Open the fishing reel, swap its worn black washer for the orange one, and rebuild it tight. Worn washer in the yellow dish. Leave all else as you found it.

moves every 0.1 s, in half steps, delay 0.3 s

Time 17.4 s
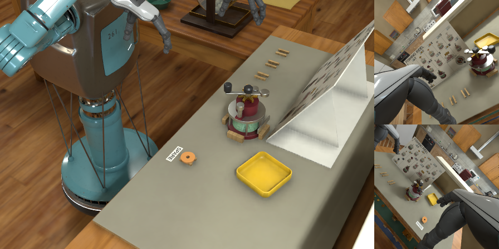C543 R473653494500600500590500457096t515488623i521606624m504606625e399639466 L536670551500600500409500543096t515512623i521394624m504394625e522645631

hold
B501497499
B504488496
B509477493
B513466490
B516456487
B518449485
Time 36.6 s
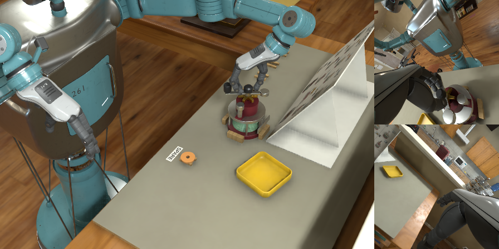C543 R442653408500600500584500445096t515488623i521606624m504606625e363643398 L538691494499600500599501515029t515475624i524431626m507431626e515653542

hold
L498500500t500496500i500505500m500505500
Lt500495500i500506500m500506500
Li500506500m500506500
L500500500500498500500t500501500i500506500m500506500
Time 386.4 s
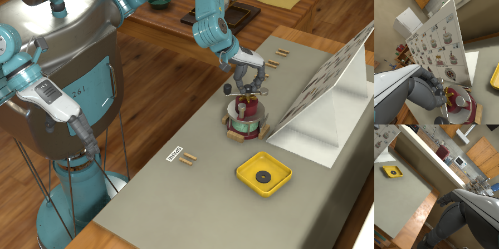C543 R442653408500600500584500445096t515488623i521606624m504606625e364644397 L538692494501600500402500482016t518470624i523440625m506438625e507623560

L503500506498608500500
L503500504500602500500t497482494i499509497
L505500505500596500500
L506500503500592502500
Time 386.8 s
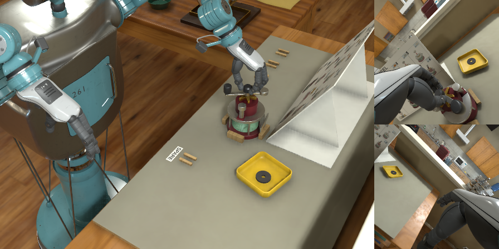C543 R441653408500600500584500445096t515488623i521606624m504606625e364644397 L538692494500600500419500559016t518469624i523439625m506437625e512632581

L508500503500590502500e519562511
L508500503500592502500t496483494m500510496
L508500503500594502500
L506502501500600502500
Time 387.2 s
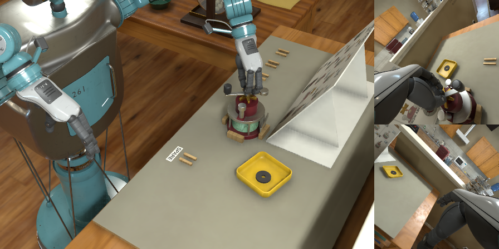C543 R441653408500600500584500445096t515488623i521606624m504606625e364643397 L537692494500600501476500597016t517469624i524440625m506437625e515644587

L504502501500608502500
L504502499500612502500e510518390
L502500498500614502500
L502500496500608500500
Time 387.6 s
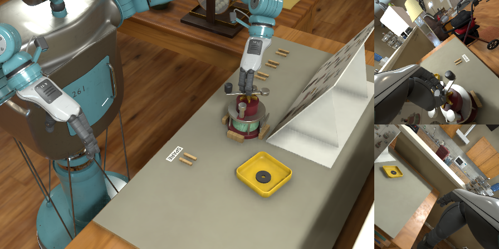C543 R441653408500600500584500445096t515488623i521606624m504606625e364643397 L538692495501600500547499588016t516469624i524440625m506437625e520652576

L501502496502598500500
L500502498502578500500e469488385
L498502498502544502500
L501500496502514500500
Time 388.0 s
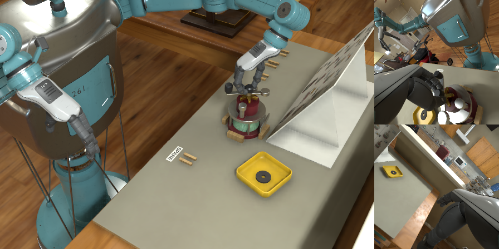C543 R442653408500600500584500445096t515488623i521606624m504606625e364643397 L539692495501600499595500530016t516469624i524440625m506437625e518654550

hold
hold
L498500498500498500500t498489497i499505499m500506498
L496500498500488500500t500498500i500501500m500501500
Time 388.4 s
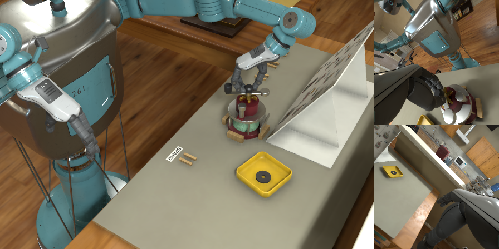C543 R442653408500600500584500445096t515488623i521606624m504606625e364643397 L539692495500600500599500511016t516469624i524440625m506437625e515652541

L498500500500450500500t500501500i500499500m500499500
L500500500500410500500t500501500i500498500m500498500e531496621
L500500500500388502500t500501499i500498499
L498500500498384502500t500502500i499498500m500497500e507482636
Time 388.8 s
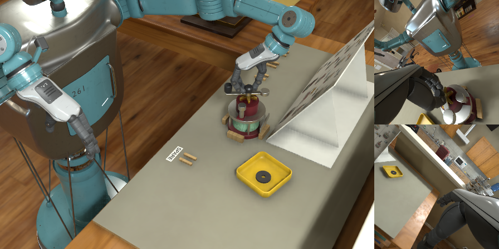C543 R441653408500600500584500445096t515488623i521606624m504606625e364643397 L538692495501600500597499526019t516472625i525439626m506436626e517652548

L498500500498382502500t500503500i499497500m500496500
L498498502498384502500m500497500
L500498502496394501500e478464578
L500500500496402501500i500497500
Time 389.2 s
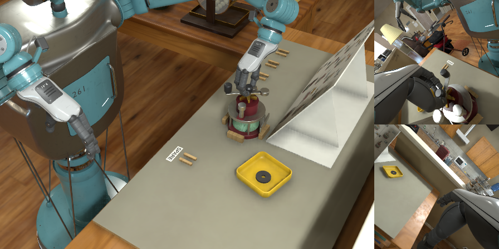C543 R442653408500600500584500445096t515488623i521606624m504606625e364644397 L538692494501600501547498588025t516474624i524436625m506433626e519649576

L498500500498408502500e474444529
L500502500500410502500
L500500500500410502500
L500500500500408500500e495476475
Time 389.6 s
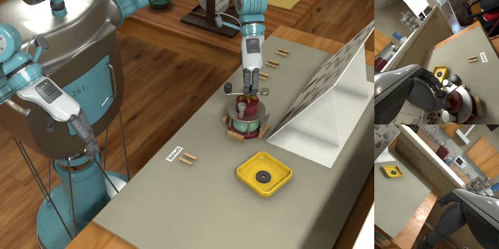C543 R441653408500600500584500445096t515488623i521606624m504606625e363643397 L538692495500600500476500597028t515475624i524432625m506431626e514640587

L500498500500402500500e505492458
L502500498498396500500
L501500496500390498500
L500500498500386498500e485464395
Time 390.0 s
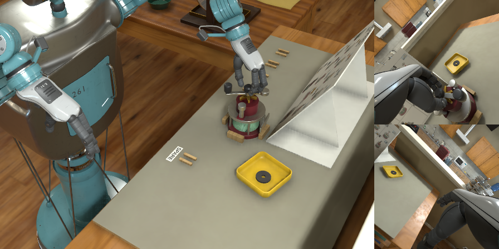C543 R441653408500600500584500445096t515488623i521606624m504606625e364643397 L538692495499600500421499561029t515475624i524432625m506431626e512633582

L500500498500384500500
L500500500502384500500
L498502500502384502500e480504391
L498502498502384500500e473508396
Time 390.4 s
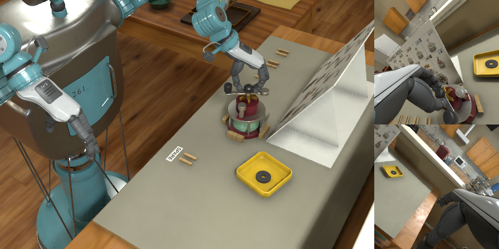C543 R442653408500600500584500445096t515488623i521606624m504606625e364643397 L538691494500600499401500485029t515475624i524432625m506431626e510627563

L498500498502384500500
L498500500500384500500
L500502500500386500500e488550424
L500502500502416500500e483534441
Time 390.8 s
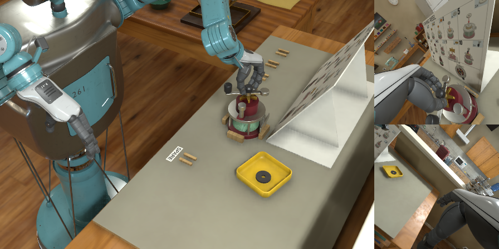C543 R441653408500600500584500445096t515488623i521606624m504606625e364643397 L538691494501600500446500416029t515475624i524432625m506431626e506630542

L498500498500462500500
hold
L502500502500500500500
hold
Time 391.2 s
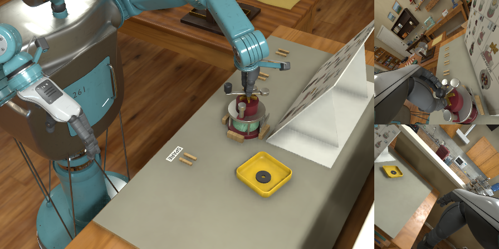C543 R442653408500600500584500445096t515488623i521606624m504606625e364643397 L538691494500600500503500400029t515475624i524432625m506431626e504636530

hold
hold
Li500501500m500501500
L502500500t500495500i500505500m500506500
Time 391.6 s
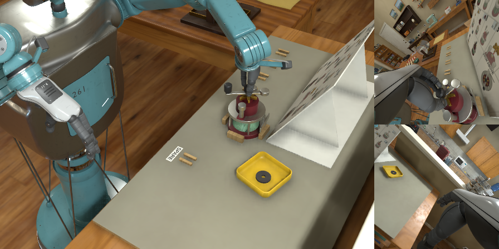C543 R442653408500600500584500445096t515488623i521606624m504606625e364644397 L538692494500600500503500400029t515475624i524432625m506431626e504637530

L502500502
L502500502500502500500i500505500m500506500
Lt500501500i500506500m500506500
L500500500500506500500i500506500m500501500
L500500500500516500500t500493498i499503499m500503498
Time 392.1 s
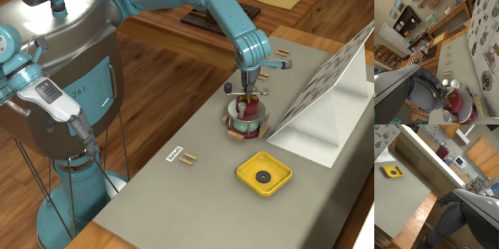C543 R442653408500600500584500445096t515488623i521606624m504606625e364644397 L538691495500600500502500400021t515472624i524436626m506437626e504637531

L500502498500554500500t501484496i499505498m500506497
L500502498500590500500t501481495i498506497m499508496e501450553
L500500500500610500500t501485496m499507497
L500500502500612500500t501485495i499507497m500508496
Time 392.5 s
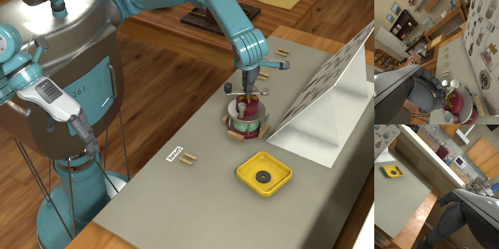C543 R442653408500600500584500445096t515488623i521606624m504606625e364644397 L538692495500600501484501401018t516471624i524438626m506438625e505634534

L500500502500612502500t501483494i499508497m500509496e512466590
L500500502500612502500t501482494i499509497
L500500502500614500500t500482494e517492605
L500500502500614500500
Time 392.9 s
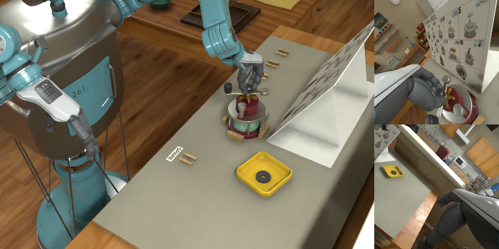C543 R442653408500600500584500445096t515488623i521606624m504606625e364644397 L538692495500600500417500443017t516470624i524438625m506439625e506624550

L500500502500612502500e518524609
L500500502500610502500
L500500502498606502500
L500500502498598502500e511544568
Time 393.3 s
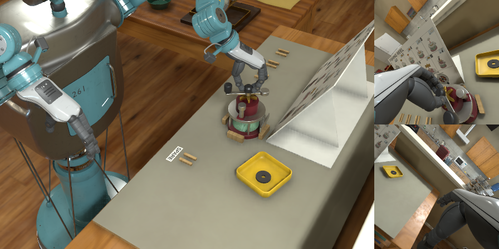C543 R442653408500600500584500445096t515488623i521606624m504606625e364644397 L538692495500600500403500523017t516470624i524438625m506438625e510626572

L500500502500592500500
L500500500500588500500e520566529
L502500500500588502500e527580512
L502500502499592504500
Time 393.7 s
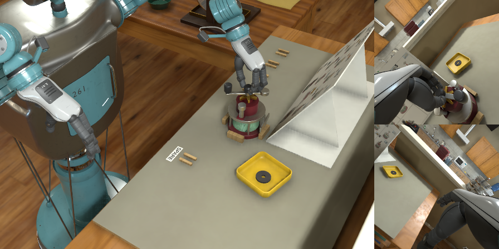C543 R442653408500600500584500445096t515488623i521606624m504606625e364643397 L538692495501600500444500583017t516469624i524438625m506438625e512635586

L502500502500596502500
L502502502500602500500
L502502502500610500500
L502500500502614500500
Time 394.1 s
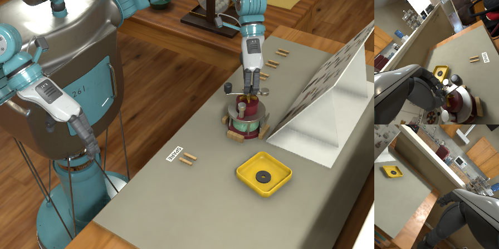C543 R442653408500600500584500445096t515488623i521606624m504606625e364643397 L538692495500600500507500600017t516470624i524438625m506438625e517649585

L502502500502614500500
L500502500500608500500
L500502500500602498500e475492368
L500500500502582498500
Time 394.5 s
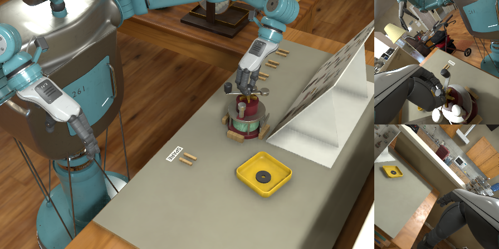C543 R442653408500600500584500445096t515488623i521606624m504606625e364643397 L539692495499600500577501564017t516469623i524438625m506438625e520654564

L500500500502546498500
hold
hold
hold
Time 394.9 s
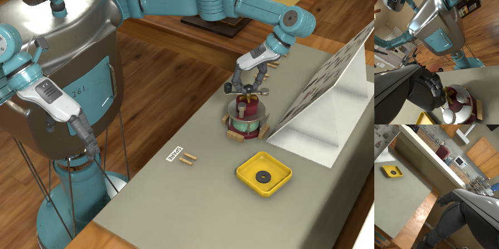C543 R442653408500600500584500445096t515488623i521606624m504606625e364643397 L538692495498600499599502512017t516470624i524438625m506438625e515654542

L502500500502498498500t500490497i499505498m500506498
L502498500500488498500t500498500i500501500m500501500e506490517
L502498500500450498500t500501500i500499500m500499500
L502500502500410500500t500501500i500499500m500499500
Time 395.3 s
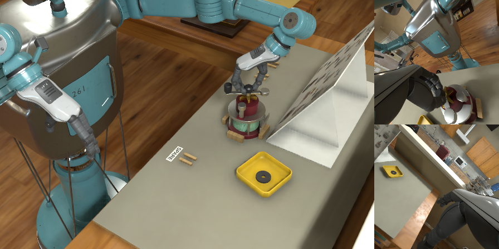C543 R442653408500600500584500445096t515488623i521606624m504606625e364643397 L539692495499600500599501512017t516470624i524438625m506438625e515653542

L502500502500390500500t500502500i500498500m500498500e524494642
L502498500498384500500t500503500i500498500
L500498500498384500500i499497500m500498499e493480628
L500498502496386501500t500501500
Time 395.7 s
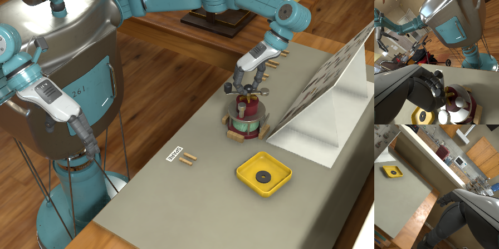C543 R442653408500600500584500445096t515488623i521606624m504606625e364643397 L539692495500600501579499561022t515472624i525435625m506435626e520652562

Re498500500 L498498500496394501500e478460580
L498498500496402499500
L498498500498408500500m500499500e474442531
L498500500498412500500t500501500
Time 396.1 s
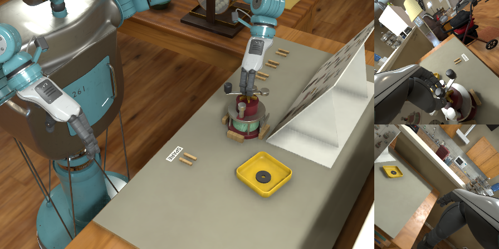C543 R442653408500600500584500445096t515488623i521606624m504606625e364643397 L539692495500600501510499599026t515474624i524432625m506433625e517646584

L498500498498412500500e483454492
L498500498498408500500i500499500e497480477
L500500498500404500500e507496461
L500498498500396500500
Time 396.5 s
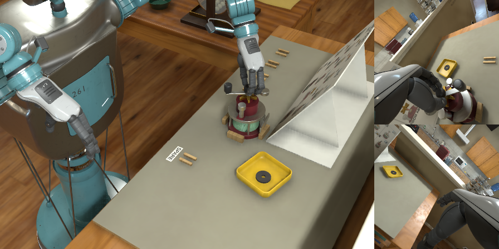C543 R442653408500600500584500445096t515488623i521606624m504606625e364643397 L538692495500600500447500585027t515474624i524432625m506432625e512635587

L500498498500390500500t500501501
L500498498498416498500e491470428
L500500500500458498500
hold
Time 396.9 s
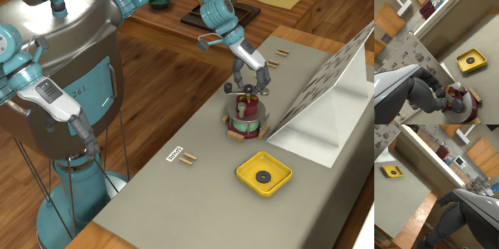C543 R442653408500600500584500445096t515488623i521606624m504606625e364643397 L538692495500600500404500527028t515475624i524431625m506432625e513632575

hold
hold
hold
hold
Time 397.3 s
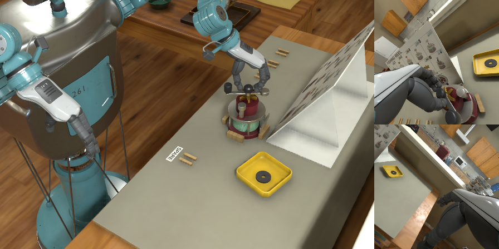C543 R442653408500600500584500445096t515488623i521606624m504606625e364643397 L539692495501600500400501509029t515475625i524431625m506432625e512630570

Lt500495500i500504500m500503500
Lt500494500i500505500m500505500
L500500500500502500500t500494500i500505500
Lt500499500i500506500m500505500
L500500500500506500500i500501500m500505500
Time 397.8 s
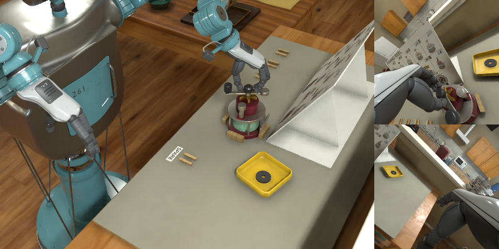C543 R442653408500600500584500445096t515488623i521606624m504606625e364643397 L539692495501600500400501509025t515473625i524433626m506433625e512630570

L500500500500516500500t500500499m500505500
L500502500500552502500t501490498i499504499m500502499
L500502502500590502500t501483495i499508497m500504497e508532578
L500502502500604500500t501483495i499508497m500504497
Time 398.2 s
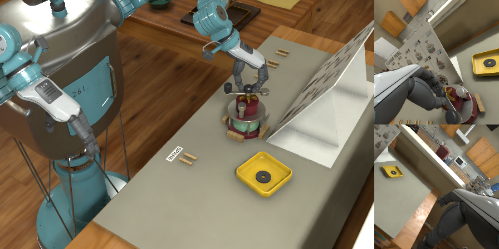C543 R442653408500600500584500445096t515488623i521606624m504606625e364643397 L539692495501600500401501513020t515473625i524436626m506438626e512630571

L500502500498600500500t501482495i499510497m500506497
L500500500498596500500t501482494i498511497m500508497
L500500500500594500500t501481494i498512497
L500500500500592500500
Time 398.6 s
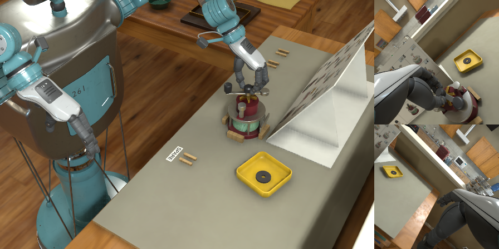C543 R442653408500600500584500445096t515488623i521606624m504606625e363643397 L538692495500600500426500568017t516469624i524437625m506438625e514638586

L500502500500592500500m499509496
L500502502500594500500t502481494
L500502502500600500500
L500502500500608500500
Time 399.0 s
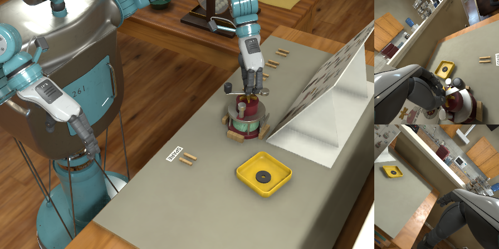C543 R442653408500600500584500445096t515488623i521606624m504606625e363643397 L539692495500600500485500599017t515469624i524437626m506438625e517647587

L500502500500612498500e510510392
L500502500500614498500
L500502500502612498500
L500502502502608498500
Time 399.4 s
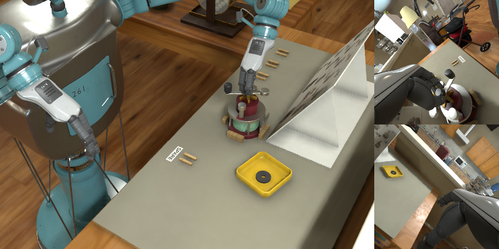C543 R442653408500600500584500445096t515488623i521606624m504606625e364643397 L539692495499600500556501583016t515469624i524437626m505438625e520653570

L500502502502576498500e469492393
L500500502502534498500
hold
hold
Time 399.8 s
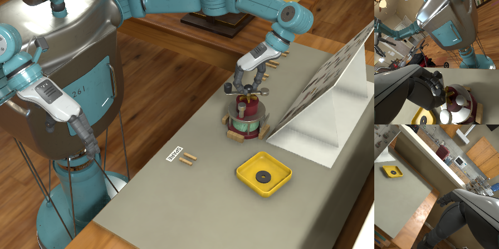C543 R442653408500600500584500445096t515488623i521606624m504606625e364643397 L539692495499600499598501519016t515469624i524438626m505439625e516653544

L502500502502498498500t502482494i498510496m500507497
L502500502502490498500t501492498i499505499m500503499
L504500502502454498500t500501500i500499500m500499500
L504500502500418498500e529492615
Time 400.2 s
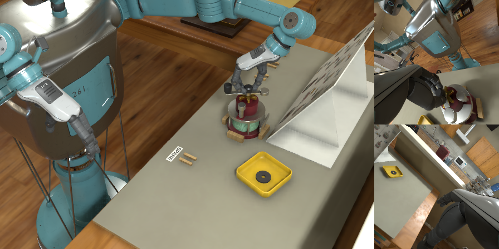C543 R442653408500600500584500445096t515488623i521606624m504606625e364643397 L538692495499600499599501511016t515469624i524438626m505439624e515653542

L502500502500400498500t500502500i500498500m500499500
L502500502500396500500t501502500i500498500m500499500
L502500500498396500500t501504500i500497500m500497500e498486621
L502498500498396500500t501504500i500496500m500495500
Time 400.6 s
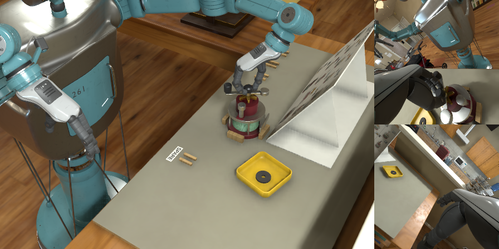C543 R442653408500600500584500445096t515488623i521606624m504606625e363643397 L539692495500600501587500549020t514471624i524435626m505436625e519652561

L500498502498396500500i499497499m501496500
L498498500496396499500t500501500i499499499m501498500e477460570
L498498498496404499500m501500500e474444545
L498498500498412500500
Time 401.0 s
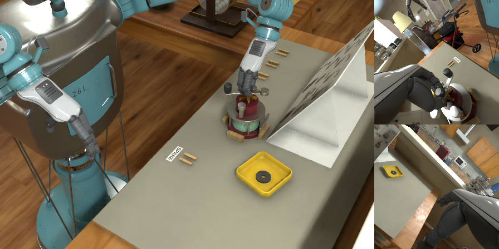C543 R442653408500600500584500445096t515488623i521606624m504606625e363643397 L539692495500600502531498595028t515475624i524432626m505432625e518648582

L498498500498414500500
L498500500498414500500
L500500500500412500500e494472471
L500498498500406500500
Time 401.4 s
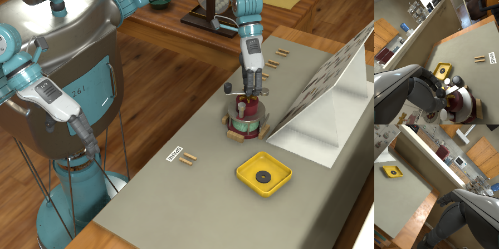C543 R441653408500600500584500445096t515488623i521606624m504606625e363643397 L539692495500600501463499593029t515475624i523431625m507431625e513637587

L501498496500400500500
L500498498500396498500e487458414
L500500500500396498500
L500500500500396500500
